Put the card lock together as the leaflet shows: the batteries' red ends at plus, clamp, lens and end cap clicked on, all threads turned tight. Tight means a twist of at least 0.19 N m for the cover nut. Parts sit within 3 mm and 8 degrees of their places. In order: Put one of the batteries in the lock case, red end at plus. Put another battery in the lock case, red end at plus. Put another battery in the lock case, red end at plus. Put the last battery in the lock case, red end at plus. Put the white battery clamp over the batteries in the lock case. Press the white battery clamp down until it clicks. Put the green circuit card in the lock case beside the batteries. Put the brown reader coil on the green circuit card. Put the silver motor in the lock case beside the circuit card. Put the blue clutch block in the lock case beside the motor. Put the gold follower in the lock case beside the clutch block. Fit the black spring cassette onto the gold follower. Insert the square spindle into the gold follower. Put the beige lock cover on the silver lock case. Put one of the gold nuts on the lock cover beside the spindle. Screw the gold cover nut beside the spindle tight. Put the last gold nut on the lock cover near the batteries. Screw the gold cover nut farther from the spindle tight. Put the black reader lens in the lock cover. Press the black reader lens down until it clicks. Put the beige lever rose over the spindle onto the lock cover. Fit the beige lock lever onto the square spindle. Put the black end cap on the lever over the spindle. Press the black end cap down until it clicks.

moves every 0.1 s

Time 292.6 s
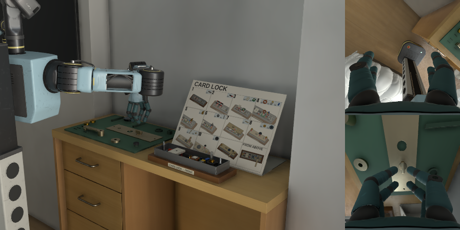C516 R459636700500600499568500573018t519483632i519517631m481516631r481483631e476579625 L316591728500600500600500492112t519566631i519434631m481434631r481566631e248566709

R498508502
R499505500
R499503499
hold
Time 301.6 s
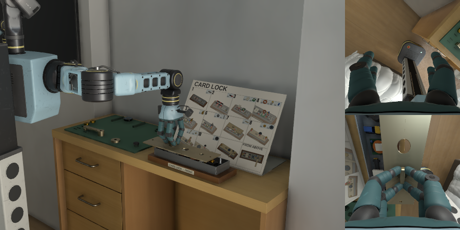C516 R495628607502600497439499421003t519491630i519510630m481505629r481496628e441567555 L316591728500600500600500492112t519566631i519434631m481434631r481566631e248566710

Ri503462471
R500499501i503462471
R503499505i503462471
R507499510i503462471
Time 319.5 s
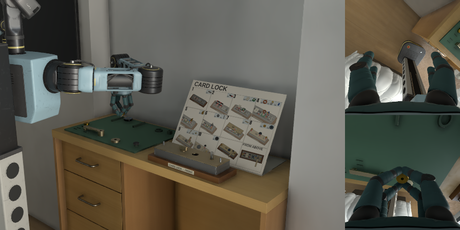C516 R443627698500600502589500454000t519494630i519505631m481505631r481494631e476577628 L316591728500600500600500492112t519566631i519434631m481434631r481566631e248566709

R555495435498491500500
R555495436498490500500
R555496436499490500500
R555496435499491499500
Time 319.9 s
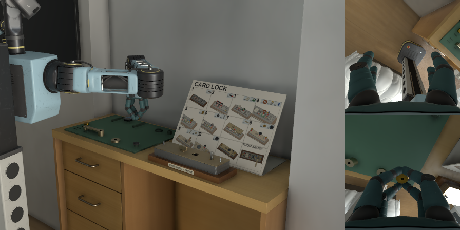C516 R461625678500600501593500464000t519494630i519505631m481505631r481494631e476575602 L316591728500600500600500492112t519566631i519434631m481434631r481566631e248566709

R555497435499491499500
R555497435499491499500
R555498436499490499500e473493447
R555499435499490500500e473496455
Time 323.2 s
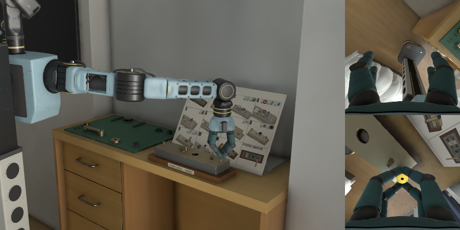C516 R537633592501600500600499507000t519494630i519505631m481505631r481494631e463571573 L316591728500600500600500492112t519566631i519434631m481434631r481566631e248566710

hold
hold
R498501501500499500500
R498502501
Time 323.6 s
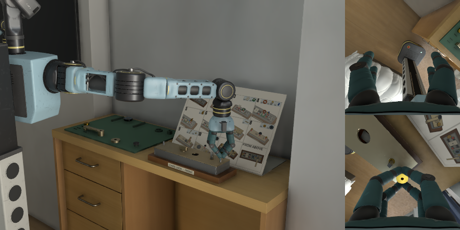C516 R537633593501600500600499508000t519494630i519505631m481505631r481494631e462571573 L316591728500600500600500492112t519566631i519434631m481434631r481566631e248566710

R498503501
R498503500
R499502500
R499502500
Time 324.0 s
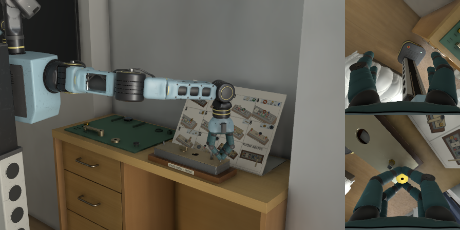C516 R537634593501600500600499508000t519494630i519505631m481505631r481494631e463571573 L316591728500600500600500492112t519566631i519434631m481434631r481566631e248566710

hold
R499501500
R498501500
hold
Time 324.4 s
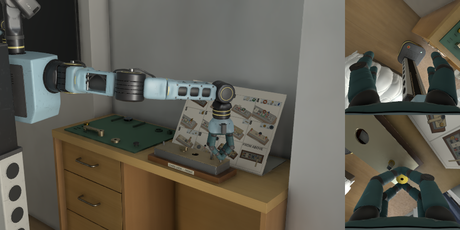C516 R536635593501600500600499508000t519495630i519502630m481503630r481497630e463571573 L316591728500600500600500492112t519566631i519434631m481434631r481566631e248566710

hold
R498500499t500505498i500492496m500492496r500509496
R499500499
R500500498r500509495
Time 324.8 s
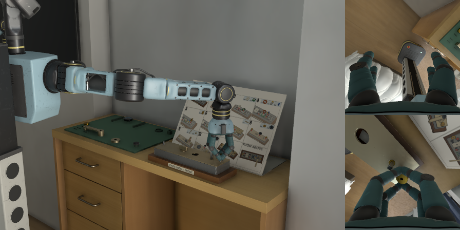C516 R536635593501600500600499508000t519495630i519503630m481503629r481496631e462571573 L316591728500600500600500492112t519566631i519434631m481434631r481566631e248566710

R501500499
hold
R499500501i500491495
hold
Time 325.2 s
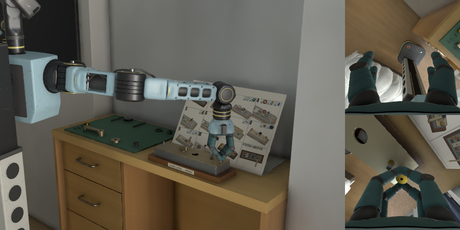C516 R537636593501600500600499508000t519495630i519502630m481502629r481496630e463571573 L316591728500600500600500492112t519566631i519434631m481434631r481566631e248566710

R498500501
R498501500
hold
Rm500492496
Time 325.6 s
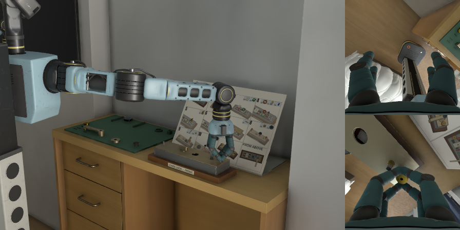C516 R537636593501600500600499508000t519495630i519502629m481503629r481496630e463571573 L316591728500600500600500492112t519566631i519434631m481434631r481566631e248566710

Ri500491496
hold
hold
R499497500
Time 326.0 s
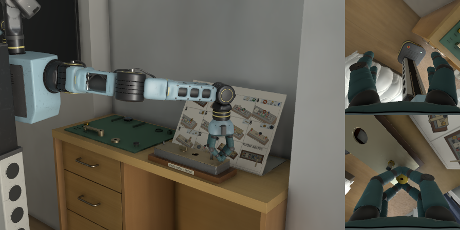C516 R537636593501600500600499508000t519495630i519503630m481503629r481496630e463571573 L316591728500600500600500492112t519566631i519434631m481434631r481566631e248566710

R499496501
R499496501
R498497501
R497498500
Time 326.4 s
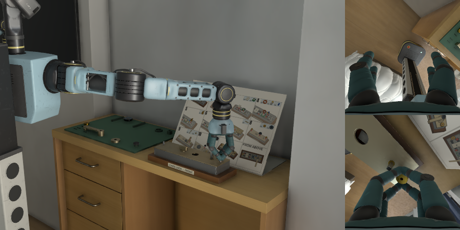C516 R537635593501600500600499508000t519495630i519502630m481502629r481496630e463571573 L316591728500600500600500492112t519566631i519434631m481434631r481566631e248566710

R497498499t500507497i500490495m500490496r500511495
R498499498t500506497i500491495m500492496r500510495
R499499498
R500499498r500510495
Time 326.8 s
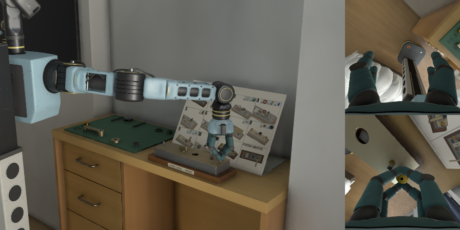C516 R536635593501600500600499508000t519495630i519503630m481503629r481496630e462571573 L316591728500600500600500492112t519566631i519434631m481434631r481566631e248566710

R501499499
hold
R501499501
R500499502
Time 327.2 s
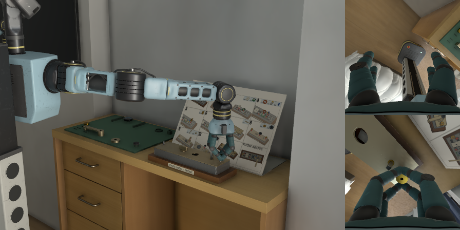C516 R537635593501600500600499508000t519495630i519503630m481502629r481496630e463571573 L316591728500600500600500492112t519566631i519434631m481434631r481566631e248566710

R498499502
Ri500490495m500491496
R496498501i500491496m500492497
R496498500i500490495m500491496
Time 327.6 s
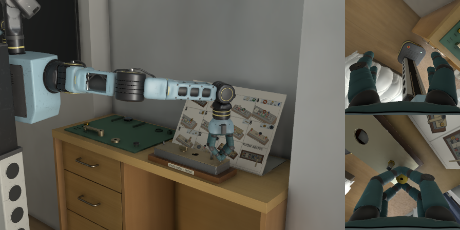C516 R536635593501600500600499508000t519495630i519503630m481502629r481496630e463571573 L316591728500600500600500492112t519566631i519434631m481434631r481566631e248566710

R496499499r500511495
R498499498
R499499497m500492496r500510495
R501499497
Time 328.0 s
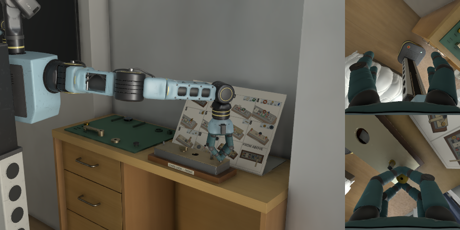C516 R536635593501600500600499508000t519495630i519504630m481502630r481496631e462571572 L316591728500600500600500492112t519566631i519434631m481434631r481566631e248566710

R502499498i500490495
R502499500i500490495
R501499501
R500499503
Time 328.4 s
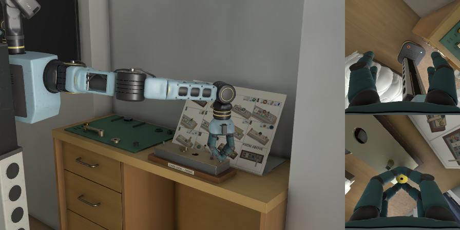C516 R537635593501600500600499508000t519496630i519503630m481502630r481495631e463571573 L316591728500600500600500492112t519566631i519434631m481434631r481566631e248566710

R498499503
R497499501
R497500499
R498501499t499506497i500489494m500490495r500511494
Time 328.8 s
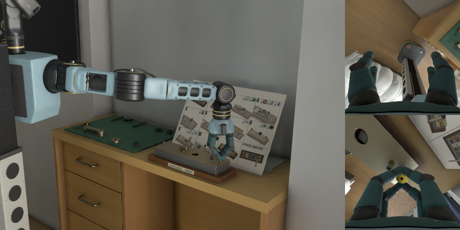C516 R537636593501600500600499508000t519496629i519503630m481502630r481496630e463571573 L316591728500600500600500492112t519566631i519434631m481434631r481566631e248566710

R498502499t499505498i500490495m500492496r500510495
hold
hold
Rm500491496
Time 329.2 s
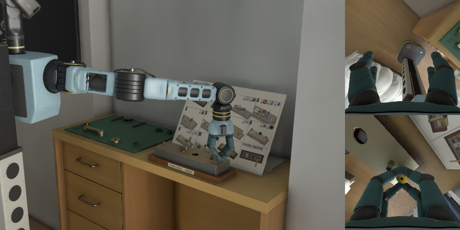C516 R537636593501600500600499508000t519495630i519503630m481503630r481496630e463571573 L316591728500600500600500492112t519566631i519434631m481434631r481566631e248566710

Rr500510495
Rt500506497i500490495m500490495
hold
Rt500511495i500483490m500483490r500517490
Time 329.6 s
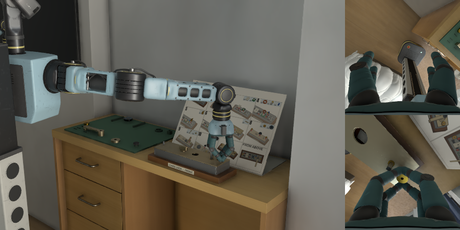C516 R537636593501600500600499508000t519496630i519503630m481504630r481496630e463571573 L316591728500600500600500492112t519566631i519434631m481434631r481566631e248566710

R498500500t500516491i500475483m500474483r500525483
R498501501500500501500i500474482m500474482
R498502500t500517490r500526483
R498502500500513501500t500518489i500472480m500472480r500528481
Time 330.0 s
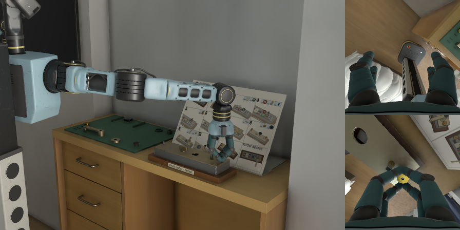C516 R536637593500600500600500508000t519496630i519504631m481504630r481496630e463571573 L316591728500600500600500492112t519566631i519434631m481434631r481566631e248566710

R498501500500537500500t500520487i500468476m500468476r500531477e500502499
R498499501500559500500t500522485i500465472m500465472r500534473
R498499500500573500500t499524484i500464470m500463470r500535471
R499499500500578500500e500500500
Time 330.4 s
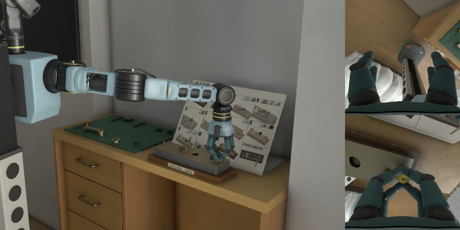C516 R536637593500600500585500448000t519497629i519503630m481505631r481496630e463571573 L316591728500600500600500492112t519566631i519434631m481434631r481566631e248566710

R499499500500579500500
R499499500500580500500
R498499499500579500500t500522485e499502498
R498499499500579500500t500521486
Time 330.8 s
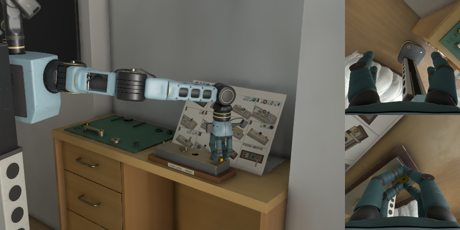C516 R537637593500600500513500401000t519498628i519504631m481505631r481496630e463571574 L316591728500600500600500492112t519566631i519434631m481434631r481566631e248566710

R498499499500579500500
R497499499500580500500
R497499499500580500500i500463469
R497499500500579500500
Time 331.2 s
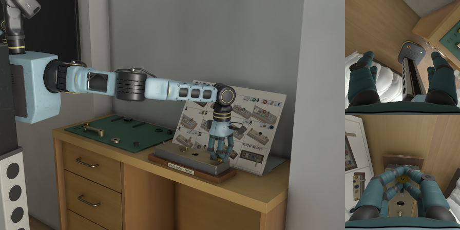C516 R537637593500600500431500428000t519497628i519505631m481504630r481498629e463571573 L316591728500600500600500492112t519566631i519434631m481434631r481566631e248566710

R497499500500579500500e500501499
R497499500500579500500m500464471
R497499500500579500500
R497499500500579500500r500534472
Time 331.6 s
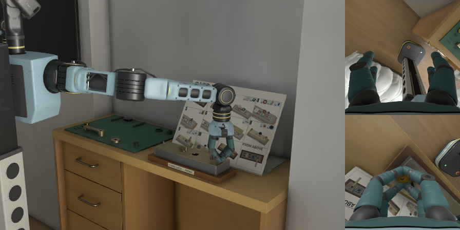C516 R537637593501600500400501508000t519497628i519505632m481505631r481497630e463571573 L316591728500600500600500492112t519566631i519434631m481434631r481566631e248566710

R498499500500579500500m500463470
R498499500500579500500e502500501
R499499500501579500500r500532473
R499499499501579500500m500463469
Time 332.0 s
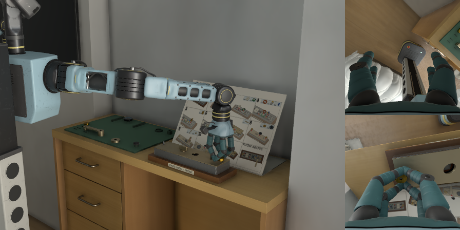C516 R536637593501600500444500583000t519499627i519504631m481505632r481499629e463570573 L316591728500600500600500492112t519566631i519434631m481434631r481566631e248566710

R499499498501579500500
R499499498500579501500t500519488e501500502
R498499499500579501500r500532474
R498499499500580500500t500517490i500465472m500464472r500529477
